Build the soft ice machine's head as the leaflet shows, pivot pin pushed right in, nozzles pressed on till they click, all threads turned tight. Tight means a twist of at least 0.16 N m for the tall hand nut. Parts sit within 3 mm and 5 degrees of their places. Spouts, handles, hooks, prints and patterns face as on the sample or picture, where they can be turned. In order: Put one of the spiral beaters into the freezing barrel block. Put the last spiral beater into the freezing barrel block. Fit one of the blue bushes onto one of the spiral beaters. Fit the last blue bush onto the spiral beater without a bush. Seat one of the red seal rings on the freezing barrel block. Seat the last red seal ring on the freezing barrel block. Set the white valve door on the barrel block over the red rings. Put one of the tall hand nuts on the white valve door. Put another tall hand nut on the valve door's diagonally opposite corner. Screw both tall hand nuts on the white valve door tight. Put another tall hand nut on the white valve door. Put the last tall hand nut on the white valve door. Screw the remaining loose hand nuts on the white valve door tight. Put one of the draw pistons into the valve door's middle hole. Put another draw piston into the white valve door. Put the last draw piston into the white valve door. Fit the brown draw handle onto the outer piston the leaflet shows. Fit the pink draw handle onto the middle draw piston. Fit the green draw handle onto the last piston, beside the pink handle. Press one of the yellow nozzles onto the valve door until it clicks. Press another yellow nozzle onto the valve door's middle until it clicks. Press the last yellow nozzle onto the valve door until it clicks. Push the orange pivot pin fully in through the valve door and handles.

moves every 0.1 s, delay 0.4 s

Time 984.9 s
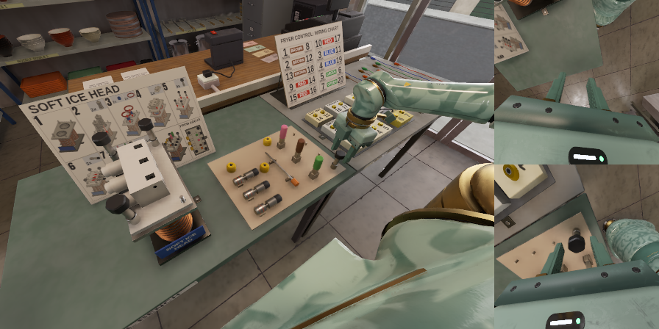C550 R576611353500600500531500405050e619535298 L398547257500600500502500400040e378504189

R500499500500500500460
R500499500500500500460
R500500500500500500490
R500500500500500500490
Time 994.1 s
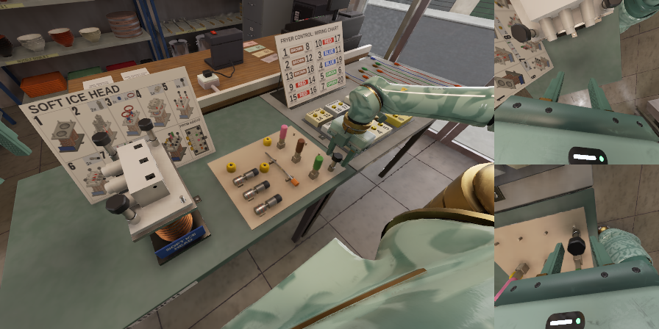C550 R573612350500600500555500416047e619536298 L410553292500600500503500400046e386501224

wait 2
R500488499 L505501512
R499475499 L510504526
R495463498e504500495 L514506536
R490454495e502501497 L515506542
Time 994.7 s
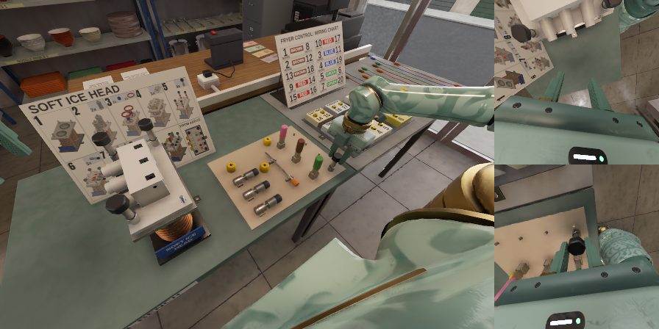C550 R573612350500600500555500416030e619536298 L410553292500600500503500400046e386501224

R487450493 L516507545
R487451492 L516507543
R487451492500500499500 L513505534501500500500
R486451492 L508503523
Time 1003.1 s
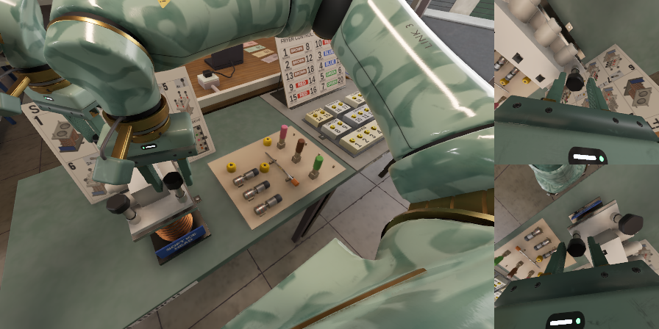C550 R466568296499600499410499457029e531508329 L420569323500600500401500512037e401521254

R501499499500553499500 L498499500501554500500
R501499499500555499500 L498499500501555500500
R501499499500555499500 L498499500501555500500
R501499499500555499500 L498499500501556500500
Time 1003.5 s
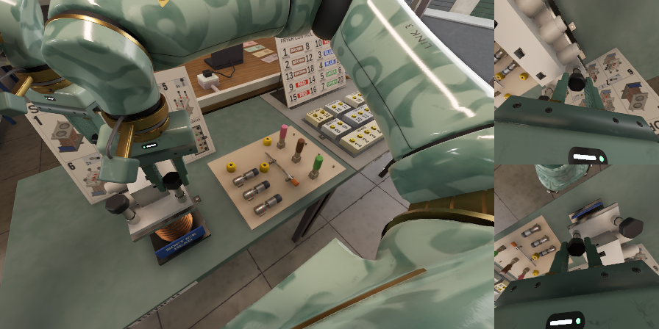C550 R466567296499600499403499476029e531508330 L421569322500600500405500531029e401521253

R501499499499556499500 L498499500501556500500
R501499499499556499500 L498499500501555500500
R501499499499556499500 L498499500501556500500
R501499499499554499500 L498499500501555500500
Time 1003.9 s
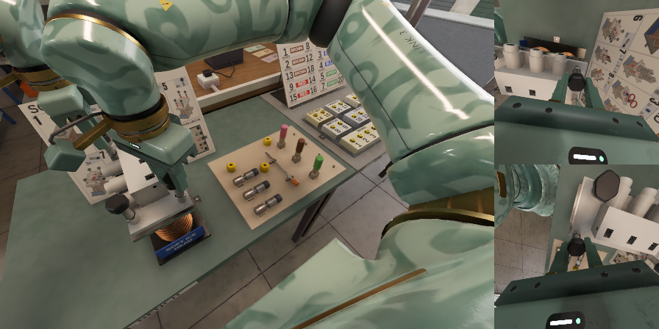C550 R466568296499600500423499563029e530512331 L420569323500600499469501595029e402517253

R501499499499554499500e498511502 L498499500501555500500
R501499499499555499500 L498499499501556500500
R501499499499555500500 L498499499501556499500
R500498499499554500500 L498499499501555499500
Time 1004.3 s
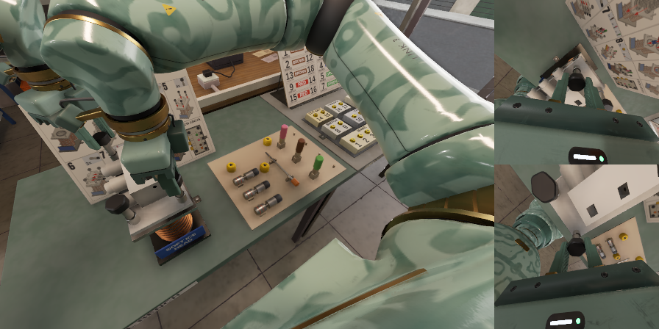C550 R466568296499600500486500599029e530514331 L420569323500600499541501591029e403515253

R500498499499555500500 L498499499501555499500
R500498499499555500500e497517502 L498499499501555499500
R500498499499554500500 L498499499501555499500
R500498499499554500500 L498499499501556499500
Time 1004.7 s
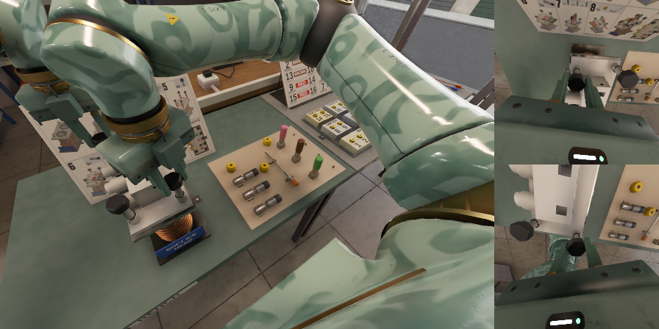C550 R466568296499600500572500570029e528520332 L420569323500600499598501521029e403513253

R500498499499554501500 L498499499501556499500
R500498499499554501500 L498499499501555499500
R500498499499554501500 L498498499501555499500
R500498499499550501500 L497498499500552500500
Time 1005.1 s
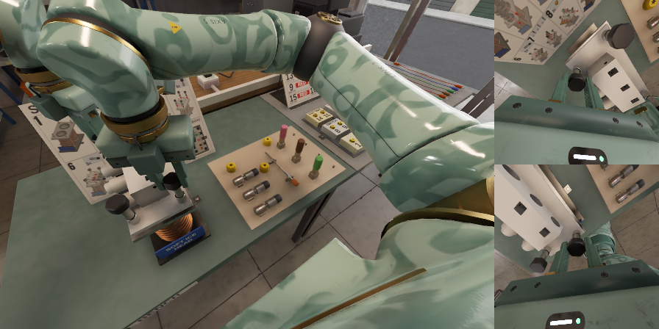C550 R466568296500600500600500504029e527525333 L420569323499600499587500450029e404512253

R500498499499531501500 L497498499500533500500
R500498499500511500500
R500498499500502500500
L497498500500501500500
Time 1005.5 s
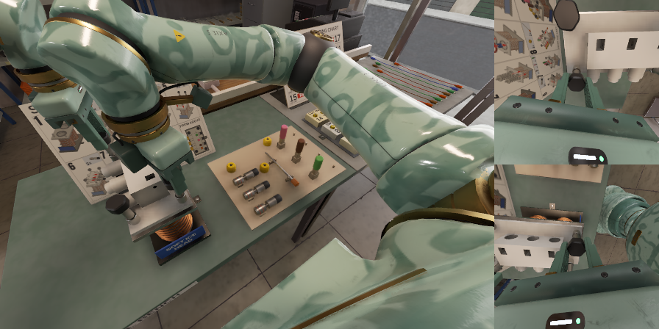C550 R466568296500600500570500429029e526531333 L421569323500600500522500402029e404511252

hold
hold
L500500499500500500500
hold
hold
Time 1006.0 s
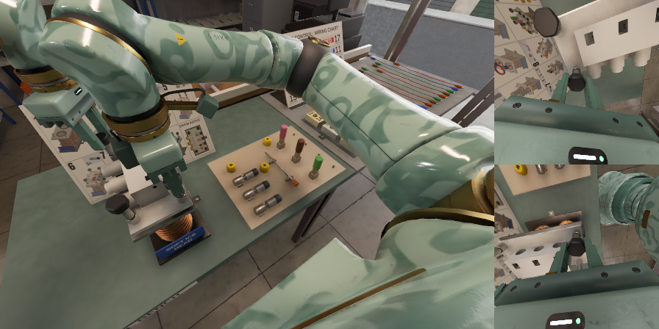C550 R466568296500600499556500417029e525533333 L421569323500600500504500400029e404511252

hold
R500498499500497500511 L498499500500498500511
R500498499500491500500 L497498500500492500500
R500499499500473500500 L498499499500474500500
R500500499500455500500 L500499499500455500500
R501499500500447500500 L501499499500447500500
R501499500500446501500 L501499500500446500500
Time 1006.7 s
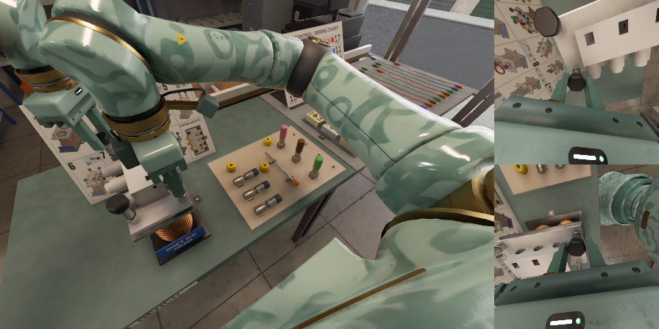C550 R466568296500600499559500419040e526532333 L420569323500600500507500400040e404511252

R500500499500446501500 L500499500499446500500
R500500499500446500500 L500499499499445500500
R501499500500446500500 L500500499500446500500
R501499500500446501500 L500500499500446500500
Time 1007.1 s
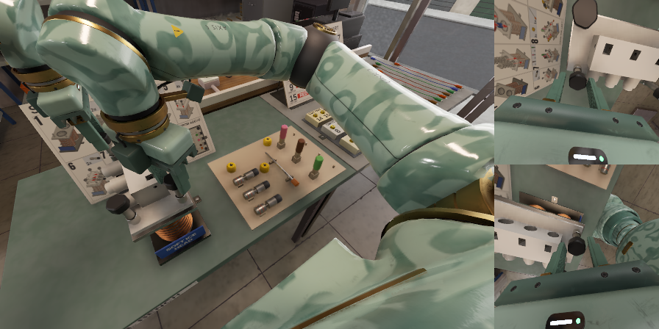C550 R466568296500600499594500465040e527528333 L420569323500600500560500420040e404511252

R500499499500446501500e502492499 L501499500500446500500
R500499499501446501500 L501499500500446500500
R501500500501446500500 L500499499500445500500
R501500500500446500500 L500499499499446500500
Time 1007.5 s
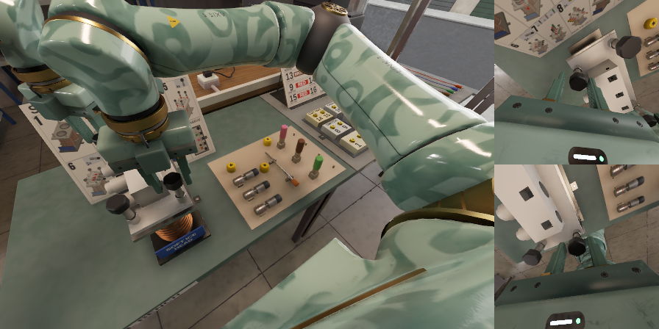C550 R466568296500600499589501546040e528522333 L420569323500600500600500490040e403512252

R500500499500446500500 L500500500499446500500
R500499500500446501500 L501500500500446500500
R500499500500446500500 L500499499500446500500e497507500
R500499499500446500500 L500499499499446500500
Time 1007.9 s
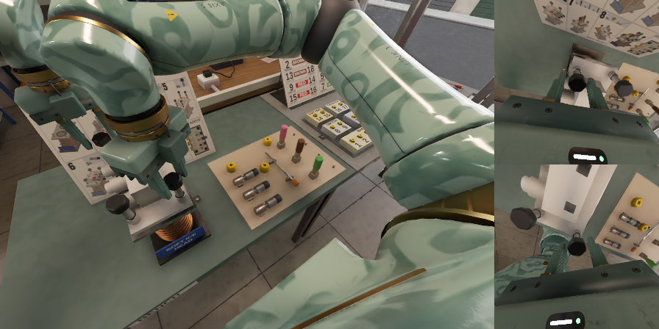C550 R467568296500600500515500599040e529516332 L420569323500600500566500575040e403514252

R500499499500446500500 L500500499499446500500
R501500500500446500500 L501500500500446500500
R501500500500446501500 L501499500500446500500
R501499499500446500500 L500499499500446500500
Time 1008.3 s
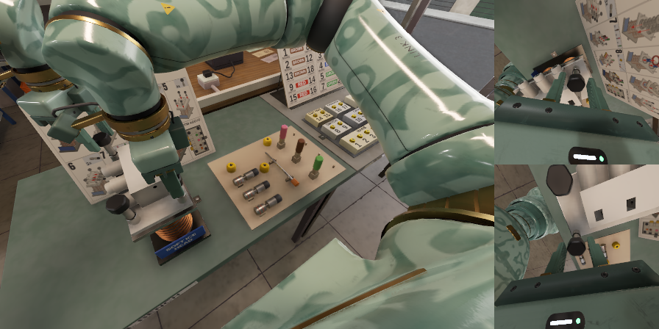C550 R466568296500600500446500584040e530513331 L420569323500600500499500600040e402515253

R500499499500446500500 L500500499499446500500
R500499499500450500480 L501500499499450500480
R501500500500472500500 L501499500500472500500
R501500500500498500500 L498499501501498501500
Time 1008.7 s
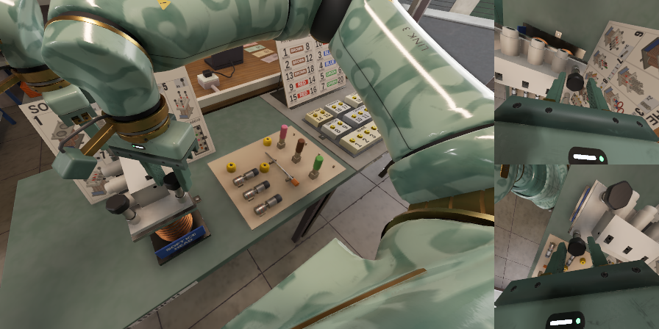C550 R466568296499600499401499516040e531509330 L420569323500600500425500566040e402518253

R500500500500525500500 L498499501501525500500
R500500500500546500500 L498499501501546500500
R500499500500554500500e499511504 L498499501501554500500
R501499500500555500500 L498499501501555500500
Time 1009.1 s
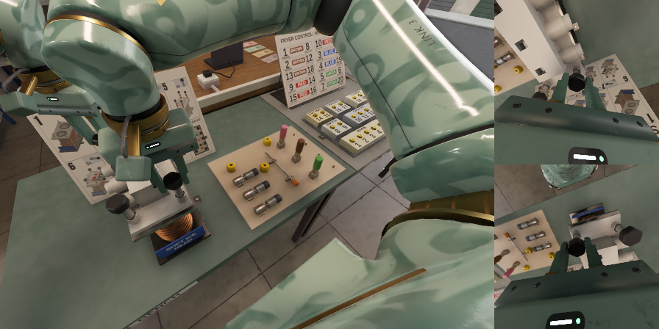C550 R466568296499600499413499452029e530507329 L420569323500600499400500506029e401519253

R501499500499554500500 L498499501501555500500
R501499500499554500500 L499499500501556500500
R501499500499554500500 L499499500501556500500
R501499500500554499500 L499499500501556500500
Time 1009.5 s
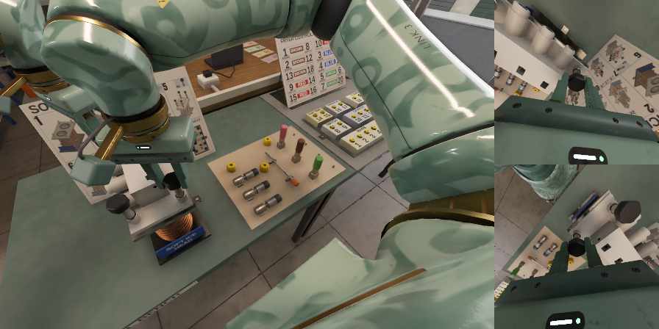C550 R466568296499600500400499507029e530510330 L420569323500600499419500559029e402518253

R501499500499554499500 L499499500501555500500
R501499499499555500500 L499499500502555500500
R501499499499555500500 L499499500502556500500
R501498499499554500500 L499499499501556500500
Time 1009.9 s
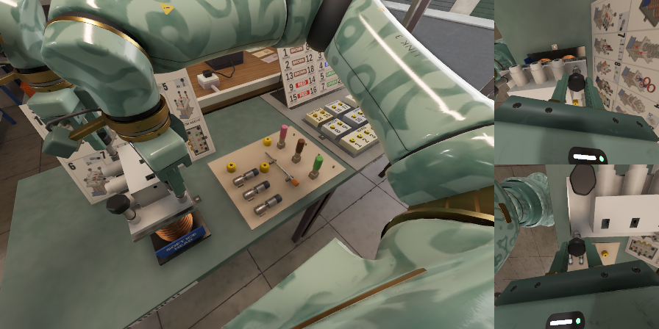C550 R466568296499600500439500579029e530513331 L420569323500600499490501599029e403515253

R501498499499554500500 L499498499501555500500
R501498499499554500500 L499498499501555499500
R501498498499554500500 L499498499501555499500
R501498498499555500500 L498498499501556499500
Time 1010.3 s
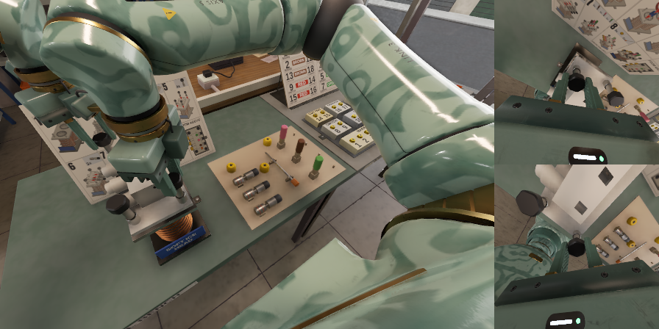C550 R466568296499600500518500598029e529517332 L420569323500600499567501574029e403514253

R501498498499554500500e498515502 L498498499501556499500
R501498498499554500500 L498498499501555499500
R500497498499554500500 L498498499501556499500
R500497498499554500500 L497498499501556500500
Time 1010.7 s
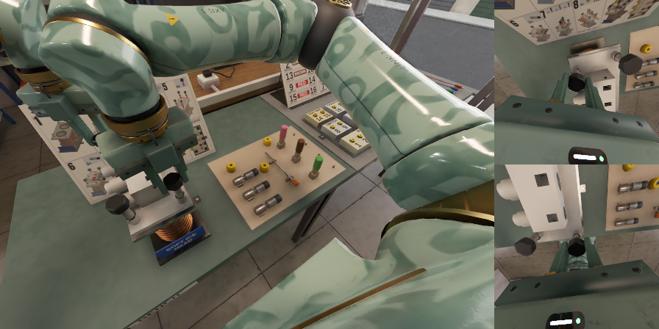C550 R466568296500600500585500553029e528521332 L420569323499600499600501500029e404512253

R500497498499555501500 L497498499501556500500
R500497498499550501500 L497498499501551500500
R499497498499531501500 L497498499501532500500
hold
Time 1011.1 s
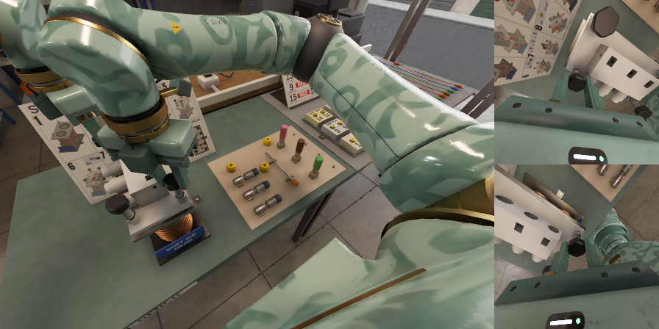C550 R466568296500600500596500473029e527526333 L421569323500600500567500426029e404511252

L497498500501503500500
hold
hold
R500499499500500500500 L500499499500500500500
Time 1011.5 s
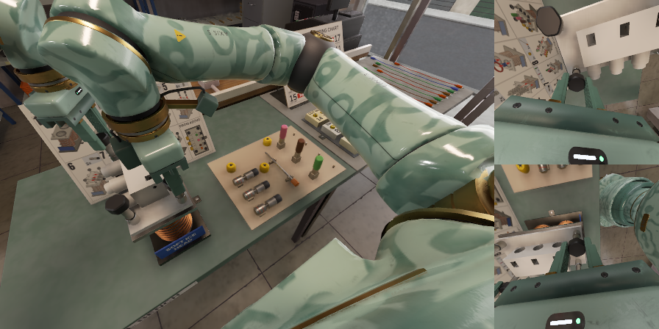C550 R467568296500600500557500418029e526531333 L421569322500600499505499400029e404510252

hold
hold
hold
R499498499500497500511 L498499499500498500511
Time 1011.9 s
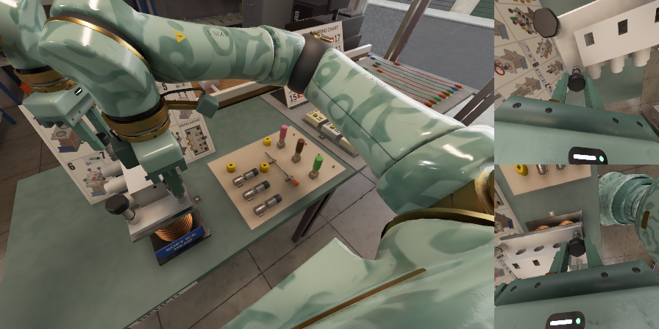C550 R467568296500600500556500417029e526531333 L421569323500600499504499400029e404510252

R499497498500491500500 L497498500501492500500
R499497498500473501500 L497498500500473500500
R500499499500455500500 L499499499500455500500
R501500500500447500500 L501500499500448500500
R501500500500446500500 L501499499500446500500
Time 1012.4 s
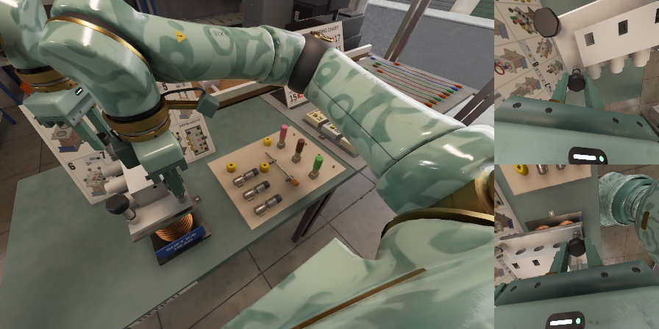C550 R466568296500600500559500419040e526530333 L420569323500600500507500400040e404510252

R501499499500445500500 L501499499499445500500
R501499499500446500500 L500499500499446500500
R500500500500446501500 L500499500500446500500
R500500500500446501500 L500499499500446500500
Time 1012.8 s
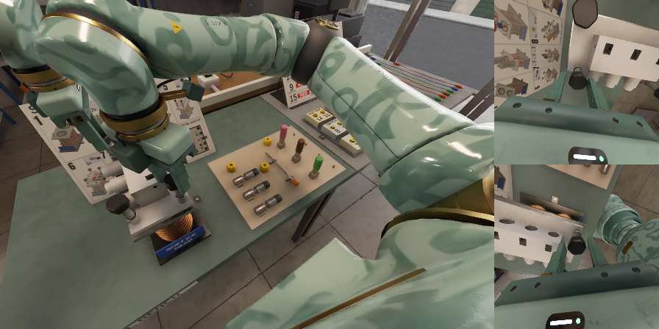C550 R466568296499600499593500464040e527526333 L420569323500600500559500419040e404511252

R501499500500446500500 L500500499500446500500
R501499500500446500500e501491498 L501500500500445500500
R500499499500446501500 L501499500499445500500
R500500499500446501500 L500499499499446500500
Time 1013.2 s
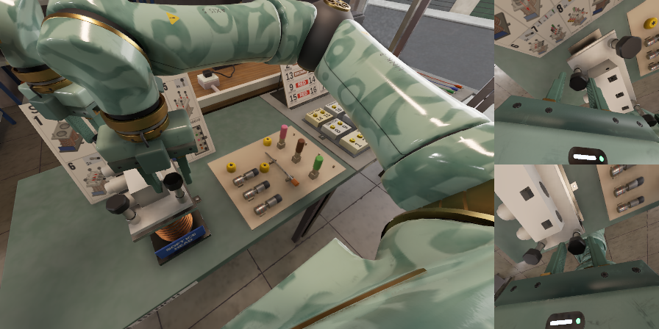C550 R466568296499600499584501555040e529519332 L420569323500600500600500501040e403512252

R501499500500445500500 L500499499500446500500
R501499500500445500500 L500499499500446500500
R500499499500446501500 L500500499499446500500
R500500499500447501500 L500500500499446500500
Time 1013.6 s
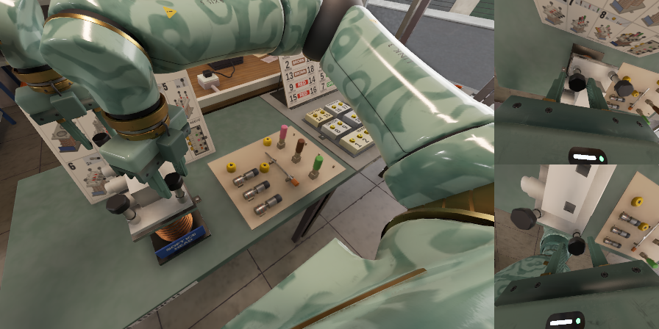C550 R466568296499600499516501599040e530515331 L420569323500600500566500575040e403513252

R500500500500446500500 L501499500500446500500e498507501
R500499500501446500500 L501499499500446500500
R500499499500446501500 L500499499500445500500
R501500499500446500500 L500500499499446500500
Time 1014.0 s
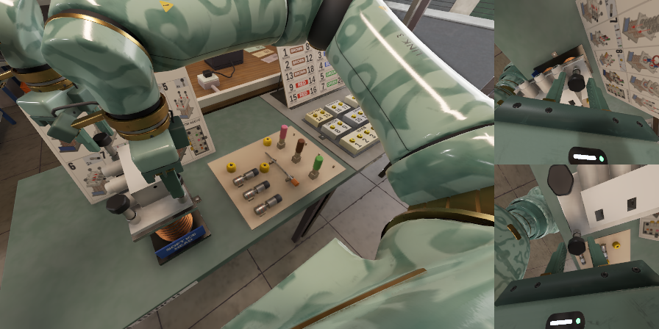C550 R466568296499600499437500578040e530511330 L420569323500600500489500599040e403514253

R501499500500445500500 L501500500499446500500
R500499500500450500480 L501499500500450500480
R501500499500472500500 L501499499500472500500
R501500499500498500500 L500500499500498500500
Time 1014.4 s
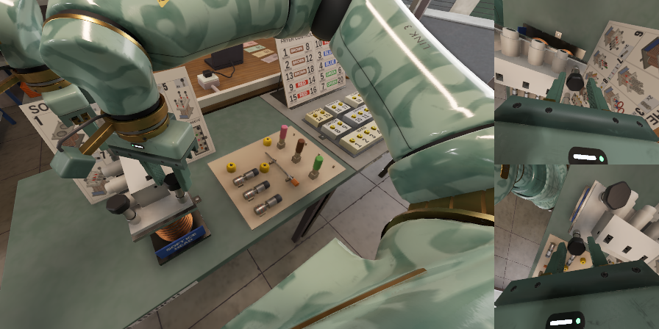C550 R466568296499600499401499516040e531509330 L420569323500600500426500567040e402516253

R501499499500525500500 L498500500500525500500
R501499499500546500500e499509503 L498500500501545500500
R501499499500555500500 L498500500501554500500
R501499499500555500500 L498500500501555500500
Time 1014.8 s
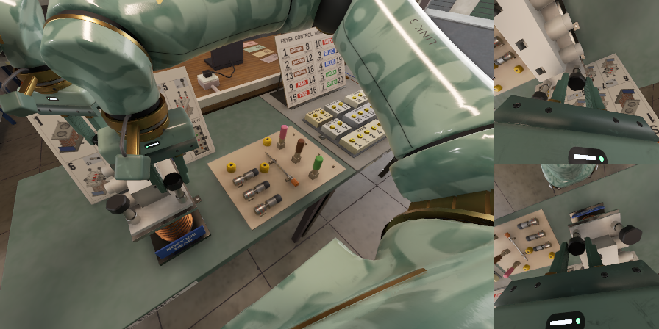C550 R466568296499600499413499451030e530507329 L420569323500600500400500507030e402518253

R501499499500555500500 L498500500501555500500
R501499499500556500500 L498500500501556501500
R500499499499555500500 L498500500501556501500
R500499499499555500500 L498500500501555500500
